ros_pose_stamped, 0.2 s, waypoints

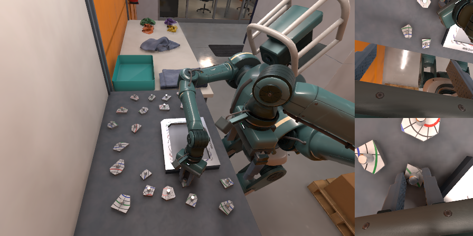R 386 209 34, 16 18 -97, 74 -67 -1, 26. L 285 304 324, 0 0 -100, 0 -100 0, 110. Base. Camera 502 551 693, -14 -72 -68, -99 13 6
right_pose: {position: {x: 0.3856, y: 0.2092, z: 0.0340}, orientation: {x: -0.908, y: -0.402, z: -0.111, w: 0.053}}
right_gripper: {position: 0.0264}
left_pose: {position: {x: 0.2851, y: 0.3036, z: 0.3245}, orientation: {x: 1.000, y: 0.000, z: 0.000, w: 0.000}}
left_gripper: {position: 0.1100}
base: {forward: 0.0000, left: 0.0000, turn_left: 0.000}

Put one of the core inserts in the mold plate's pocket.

right_pose: {position: {x: 0.3856, y: 0.2092, z: 0.0341}, orientation: {x: -0.908, y: -0.401, z: -0.111, w: 0.053}}
right_gripper: {position: 0.0004}
